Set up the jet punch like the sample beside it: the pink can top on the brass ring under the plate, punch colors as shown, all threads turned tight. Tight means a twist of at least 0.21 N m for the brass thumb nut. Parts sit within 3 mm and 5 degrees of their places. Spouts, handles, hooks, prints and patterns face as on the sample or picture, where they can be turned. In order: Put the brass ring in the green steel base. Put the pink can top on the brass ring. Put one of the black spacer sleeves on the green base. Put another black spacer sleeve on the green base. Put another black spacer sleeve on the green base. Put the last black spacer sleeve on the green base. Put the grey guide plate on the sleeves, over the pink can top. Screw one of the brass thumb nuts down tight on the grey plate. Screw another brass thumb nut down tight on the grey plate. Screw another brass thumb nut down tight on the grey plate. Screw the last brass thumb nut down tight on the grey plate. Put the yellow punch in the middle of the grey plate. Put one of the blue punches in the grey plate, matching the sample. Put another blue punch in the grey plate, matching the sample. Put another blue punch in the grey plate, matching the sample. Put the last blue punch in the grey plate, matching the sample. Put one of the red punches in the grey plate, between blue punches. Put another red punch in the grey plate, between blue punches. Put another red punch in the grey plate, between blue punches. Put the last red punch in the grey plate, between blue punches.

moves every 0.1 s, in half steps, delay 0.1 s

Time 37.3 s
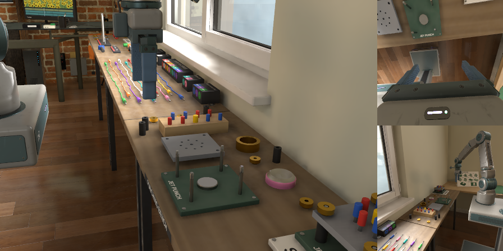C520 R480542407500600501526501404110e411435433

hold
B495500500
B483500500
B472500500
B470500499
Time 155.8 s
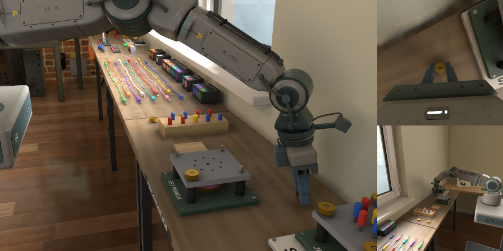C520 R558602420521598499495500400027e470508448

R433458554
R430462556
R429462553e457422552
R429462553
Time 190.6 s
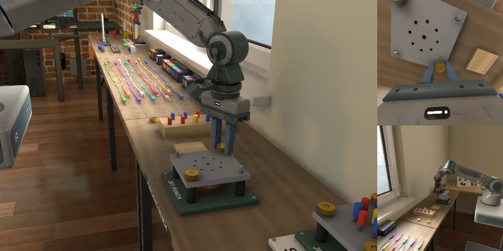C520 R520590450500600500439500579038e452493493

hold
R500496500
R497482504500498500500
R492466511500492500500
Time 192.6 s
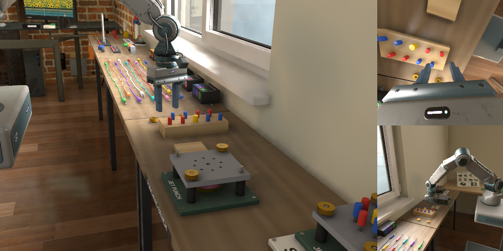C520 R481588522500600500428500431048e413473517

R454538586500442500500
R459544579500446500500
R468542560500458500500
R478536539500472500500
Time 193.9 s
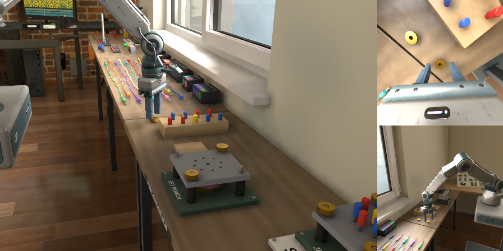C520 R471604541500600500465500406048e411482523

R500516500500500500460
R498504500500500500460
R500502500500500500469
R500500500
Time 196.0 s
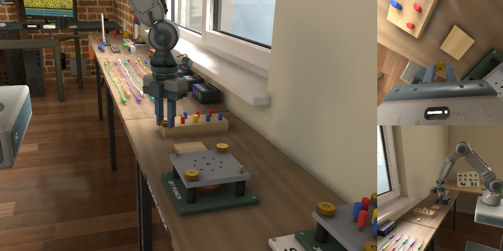C520 R485587480500600500585500448025e433457479

R524486401500436500500
R522486400500434500500
R522490402498436500500
R520494410498440500500
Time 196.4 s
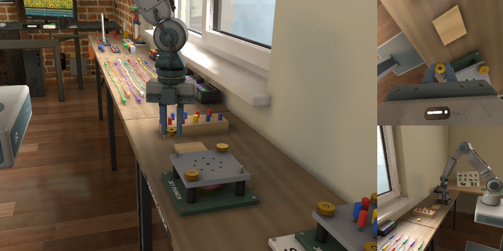C520 R490584456500600500600500500025e438454458

R517502430500452500500
R512508451500466500500
R506508475
hold
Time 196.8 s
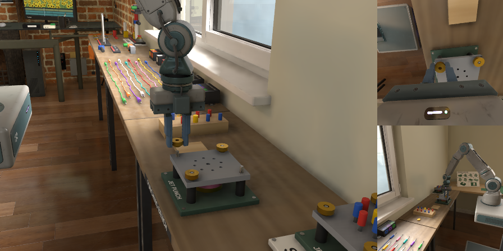C520 R494585443500600500595500531025e441455448

R498500500500498500500
hold
R500500500500500500500
hold
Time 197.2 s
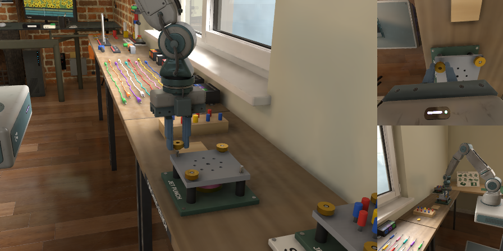C520 R494585443500600500595500532025e441455448

R500504500
R498508500
R498512500
R498514500
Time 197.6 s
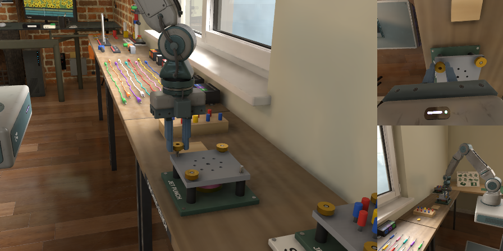C520 R493587443500600500595500532025e442456448

R500514500
R500510500
R500506500
hold
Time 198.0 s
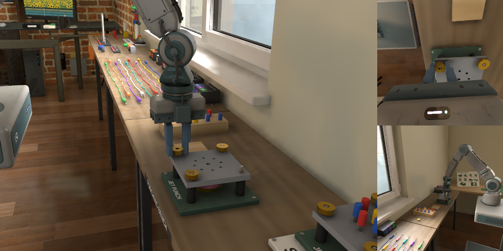C520 R493589443500600500595500532025e443457448

hold
R500502500500538500500e500504522
R500502500500576500500
R500502500500598500500
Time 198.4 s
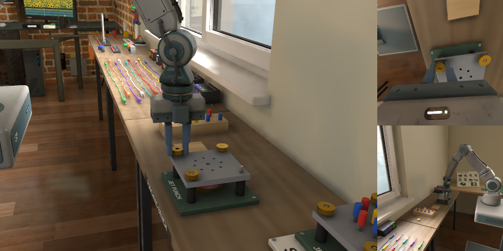C520 R493589443500600500600500506025e443458452

R500502502500606500500
R500504502500610500500
R500504502500612500500e503510547
R500504502500612500500
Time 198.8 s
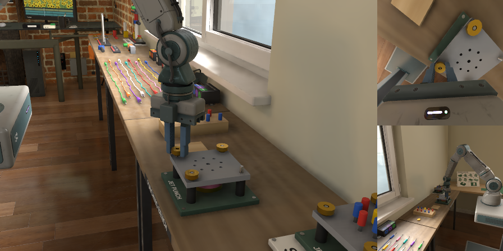C520 R493589443500600500580500441025e443459458

R500504502500610500500
R500504502500610500500e503516547
R500504502500612500500
R500504502500612500500
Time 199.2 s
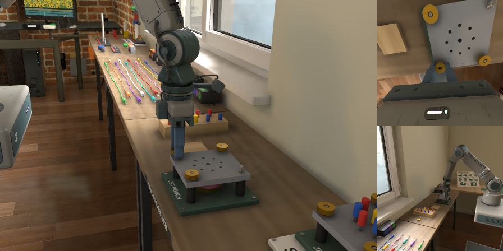C520 R493589442500600500512500401025e443461467

R500504502502612498500e501522545
R500504502500610498500
R499504504500610500500
R497504504502612500500
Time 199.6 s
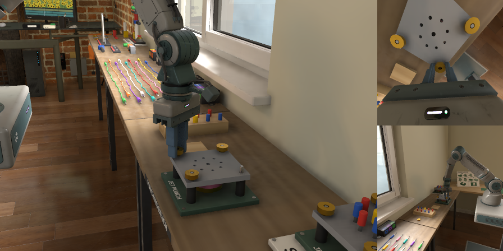C520 R493589442500600500429500430025e444467479

R497504504502612500500
R497504504502612500500e501530543
R497504504502610500500
R497504504500610500500
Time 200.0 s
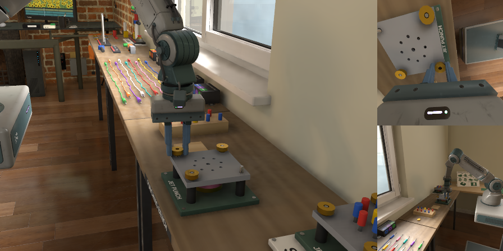C520 R493589442500600500400500494025e444471485

R497504504500612500500
R497504504502612500500e500534536
R497504504502610500500
R497504504500602500500
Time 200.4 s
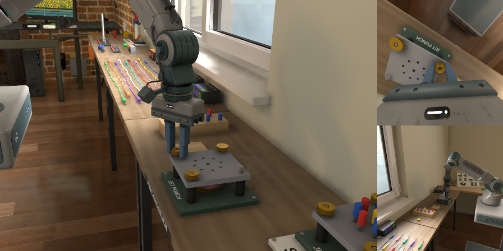C520 R494589442500600500427500568025e444477493

R497504506502590500500
R497504506502556500500
hold
hold
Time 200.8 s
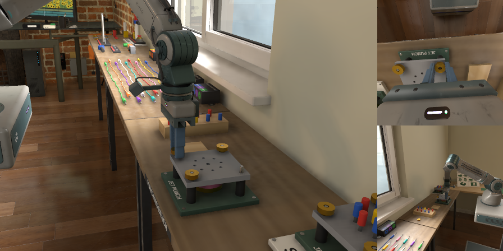C520 R494589442501600500471501596025e443481497

hold
R497504504502464502510e503496496
R497504504500426502500
R500502502500402500500
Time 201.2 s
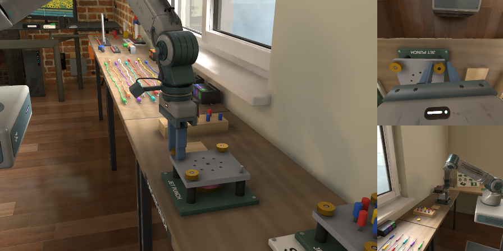C520 R493589443500600500455500589035e444481497

R500500500502394500500e501470470
R500498500500392500500
R500498500500390500500
R500498498500390500500e499472467
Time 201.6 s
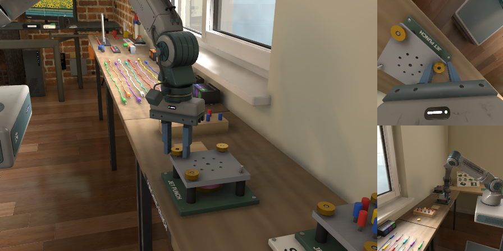C520 R493589443500600500403500522035e444474489

R501500496500390500500
R500500500500390500500
R500500502500392500500
R500500500500392500500e500478464
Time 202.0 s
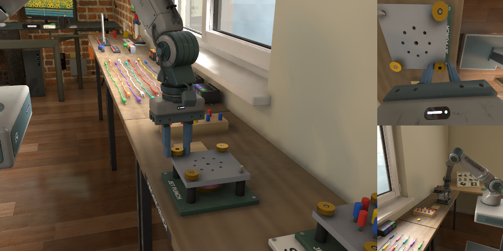C520 R493589443500600500412500453035e444469483

R500500500500390500500
R500500500500390500500
R500498500500392500500
R500498500500392500500
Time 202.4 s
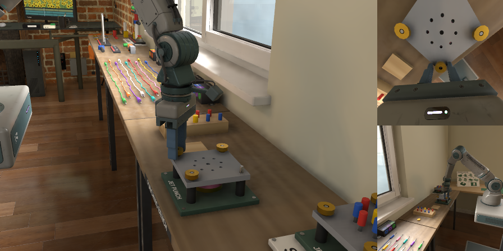C520 R493589443500600500473500404035e444464475

R500500500500390500500e500486462
R500500498500390500500
R500500500500390500500
R500500500498392500500
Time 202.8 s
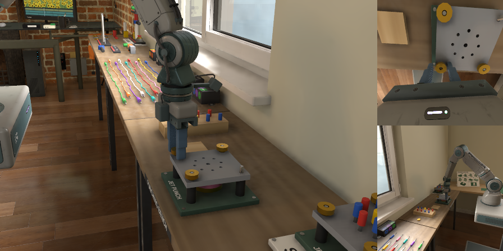C520 R493589443500600500551500414035e444461466

R500500500498392500500
R500500500500392500500
R500498498500392500500e500494462
R500498498500398500500
